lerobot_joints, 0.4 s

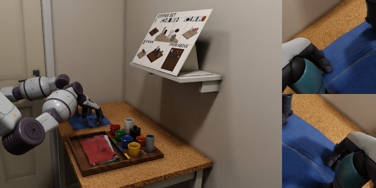R joints 46 18 -49 96 9 -78 48, 705 9 21, 0 0 -100, 100 2 0, 41, tips 22 28 154, 30 91 154, 6 88 154. L joints 34 26 -24 99 21 -70 19, 718 194 21, 1 -1 -100, -99 15 -1, 43, tips 22 -28 153, 30 -91 155, 5 -93 155. Torso joints 537. Base. Camera 190 -1264 570, 55 80 -26, 83 -56 4
{"right_j1.pos": 45.6, "right_j2.pos": 18.1, "right_j3.pos": -48.7, "right_j4.pos": 96.0, "right_j5.pos": 8.7, "right_j6.pos": -78.4, "right_j7.pos": 48.4, "right_grip.pos": 35, "right_thumb_x.pos": 21.9, "right_thumb_y.pos": 27.9, "right_thumb_z.pos": 153.7, "right_index_x.pos": 30.0, "right_index_y.pos": 90.9, "right_index_z.pos": 154.3, "right_middle_x.pos": 5.6, "right_middle_y.pos": 88.4, "right_middle_z.pos": 154.5, "left_j1.pos": 33.9, "left_j2.pos": 26.1, "left_j3.pos": -24.1, "left_j4.pos": 98.6, "left_j5.pos": 21.3, "left_j6.pos": -69.9, "left_j7.pos": 18.6, "left_grip.pos": 36, "left_thumb_x.pos": 21.6, "left_thumb_y.pos": -28.4, "left_thumb_z.pos": 153.1, "left_index_x.pos": 29.8, "left_index_y.pos": -90.9, "left_index_z.pos": 155.4, "left_middle_x.pos": 5.4, "left_middle_y.pos": -93.4, "left_middle_z.pos": 154.8, "t1.pos": 537.4, "forward.pos": 0.0, "left.pos": 0.0, "turn_left.pos": 0.0}

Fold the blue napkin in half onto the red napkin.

{"right_j1.pos": 45.6, "right_j2.pos": 18.0, "right_j3.pos": -48.7, "right_j4.pos": 95.6, "right_j5.pos": 8.9, "right_j6.pos": -78.5, "right_j7.pos": 48.3, "right_grip.pos": 20, "right_thumb_x.pos": 21.8, "right_thumb_y.pos": 37.2, "right_thumb_z.pos": 153.1, "right_index_x.pos": 30.0, "right_index_y.pos": 91.8, "right_index_z.pos": 154.3, "right_middle_x.pos": 5.5, "right_middle_y.pos": 88.2, "right_middle_z.pos": 154.5, "left_j1.pos": 34.2, "left_j2.pos": 26.1, "left_j3.pos": -24.3, "left_j4.pos": 98.2, "left_j5.pos": 21.4, "left_j6.pos": -70.3, "left_j7.pos": 18.3, "left_grip.pos": 22, "left_thumb_x.pos": 21.6, "left_thumb_y.pos": -32.0, "left_thumb_z.pos": 153.0, "left_index_x.pos": 29.8, "left_index_y.pos": -83.2, "left_index_z.pos": 154.4, "left_middle_x.pos": 5.3, "left_middle_y.pos": -93.7, "left_middle_z.pos": 154.9, "t1.pos": 536.4, "forward.pos": 0.0, "left.pos": 0.1, "turn_left.pos": 0.0}
